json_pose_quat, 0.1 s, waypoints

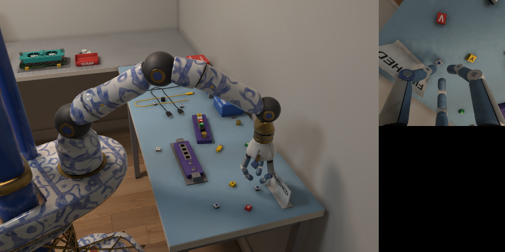R 465 -425 52, -1 -1 -100, 5 100 -1, 26, tips 0 -21 147, 18 10 147, -18 10 147. Base. Camera -258 -909 806, 55 63 -55, 76 -66 1
{"arm": {"position": [0.465, -0.425, 0.052], "rotation": [0.003, -0.027, -1.000, 0.004], "gripper": 0.026, "thumb": [0.000, -0.021, 0.147], "index": [0.018, 0.010, 0.147], "middle": [-0.018, 0.010, 0.147]}, "base": [0.000, 0.000, 0.000]}

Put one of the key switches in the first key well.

{"arm": {"position": [0.465, -0.426, 0.049], "rotation": [-0.001, -0.027, -1.000, 0.005], "gripper": 0.025, "index": [0.018, 0.011, 0.147], "middle": [-0.018, 0.011, 0.147]}}
